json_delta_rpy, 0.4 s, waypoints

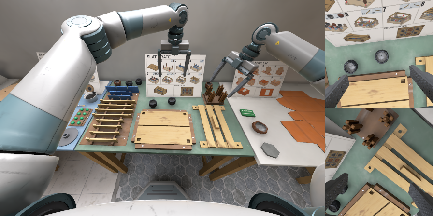R 620 -327 205, 0 27 -96, -88 -46 -13, 128. L 692 -60 241, 0 0 -100, 0 -100 0, 128. Base. Head 0 49. Camera 135 -2 583, 66 0 -75, 0 -100 0

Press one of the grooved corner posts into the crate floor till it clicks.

{"right": {"position": {"x": 22.2, "y": -18.8, "z": 17.8}, "rotation": {"roll": -15.7, "pitch": -0.1, "yaw": 1.4}}, "left": {"position": {"x": 0.0, "y": -0.1, "z": 0.0}, "rotation": {"roll": -0.1, "pitch": -0.1, "yaw": 0.0}}}
